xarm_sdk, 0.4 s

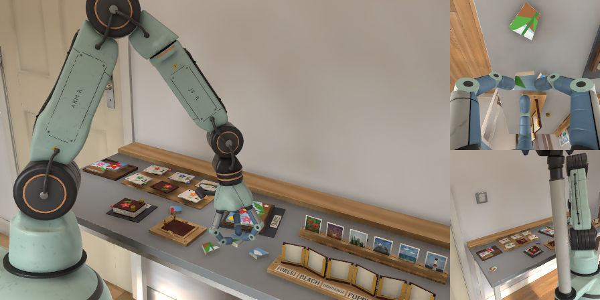R 220 -319 859, 1 -19 -98, 86 -50 10, 29, tips 0 -26 133, 20 13 133, -16 9 131. Base. Camera -587 -695 1427, 83 43 -36, 47 -88 3
arm.set_servo_cartesian([219.5, -319.1, 858.8, 174.1, 9.2, 58.9])
arm.set_gripper_position(174)
arm.move_thumb(0.0, -25.5, 132.6)
arm.move_index(20.5, 12.9, 133.2)
arm.move_middle(-15.6, 9.0, 130.8)
base.move(0.0, 0.0, 0.0)

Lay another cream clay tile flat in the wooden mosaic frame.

arm.set_servo_cartesian([261.1, -225.0, 867.0, 174.2, 9.3, 59.4])
arm.set_gripper_position(85)
arm.move_thumb(0.0, -22.8, 131.2)
arm.move_index(17.7, 9.8, 131.7)
arm.move_middle(-15.5, 8.8, 130.8)
